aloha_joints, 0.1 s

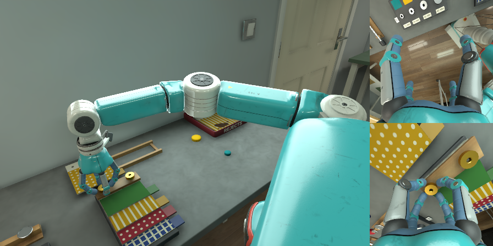R joints 101 16 -82 50 101 -87 -102, 559 -10 54, 1 0 -100, -90 43 0, 31, tips 0 -22 123, 23 0 123, 0 22 123, -22 0 123. L joints 119 78 -79 85 -62 115 -52, 429 358 321, 0 0 -100, 0 -100 0, 126, tips 0 73 123, 73 0 123, 0 -73 123, -73 0 123. Torso joints 362. Base. Camera 118 292 519, 43 -75 -50, -88 -48 -4
[2.086, 1.368, -1.379, 1.487, -1.082, 2.007, -0.907, 1.00, 0.000, 0.073, 0.123, 0.073, 0.000, 0.123, 0.000, -0.073, 0.123, -0.073, 0.000, 0.123, 1.766, 0.282, -1.426, 0.865, 1.765, -1.523, -1.773, 0.25, 0.000, -0.022, 0.123, 0.023, 0.000, 0.123, 0.000, 0.022, 0.123, -0.022, 0.000, 0.123, 0.362, 0.000, 0.000, 0.000]

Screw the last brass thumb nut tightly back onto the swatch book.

[2.086, 1.368, -1.379, 1.487, -1.082, 2.008, -0.907, 1.00, 0.000, 0.073, 0.123, 0.073, 0.000, 0.123, 0.000, -0.073, 0.123, -0.073, 0.000, 0.123, 1.748, 0.278, -1.383, 0.862, 1.726, -1.545, -2.242, 0.25, 0.000, -0.023, 0.124, 0.022, 0.000, 0.123, 0.000, 0.022, 0.123, -0.022, 0.000, 0.124, 0.361, 0.000, 0.000, 0.000]
